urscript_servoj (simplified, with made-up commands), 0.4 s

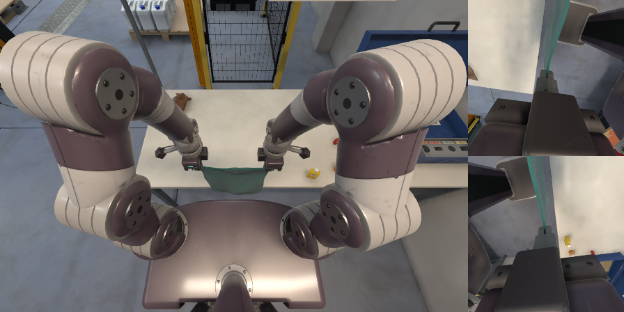R joints -17 1 23 134 0 22 -73, 281 -121 1144, -1 0 -100, 100 1 -1, 2. L joints -15 6 15 139 0 19 -75, 285 127 1144, 1 0 -100, -100 0 -1, 3. Torso joints 894. Base. Head 0 62. Camera 5 0 1750, 47 0 -88, 0 -100 0
right: servoj([-0.3009, 0.0184, 0.4023, 2.3439, -0.0058, 0.3829, -1.2710])
right: rq_move(248)
left: servoj([-0.2672, 0.1036, 0.2623, 2.4303, 0.0060, 0.3348, -1.3055])
left: rq_move(248)
set_torso([0.894])
set_base([0.000, 0.000, 0.0000])
set_head([-0.0014, 1.0836])

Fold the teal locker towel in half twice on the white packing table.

right: servoj([-0.3005, 0.0198, 0.4019, 2.3426, -0.0046, 0.3852, -1.2728])
right: rq_move(255)
left: servoj([-0.2668, 0.1049, 0.2621, 2.4291, 0.0074, 0.3371, -1.3084])
left: rq_move(255)
